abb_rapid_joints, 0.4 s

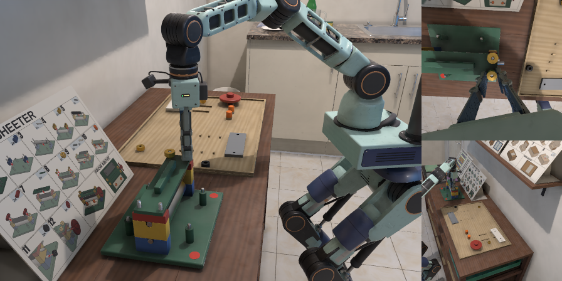R joints 4 51 55 65 -40 82 -137, 590 239 147, 0 0 -100, 2 -100 0, 25. Torso joints 240. Base. Camera 607 1026 548, -9 -90 -44, -99 10 -1
MoveAbsJ [3.6,50.8,54.5,64.5,-39.6,82.0,-137.0], vmax, fine, tool0;
g_MoveTo 25.1;
Set_torso [240.5];
Set_base [0.0,0.0,0.0];

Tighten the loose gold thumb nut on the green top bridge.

MoveAbsJ [3.2,50.4,53.5,64.6,-38.8,81.7,-132.6], vmax, fine, tool0;
g_MoveTo 12.1;
Set_base [0.0,-0.1,0.0];
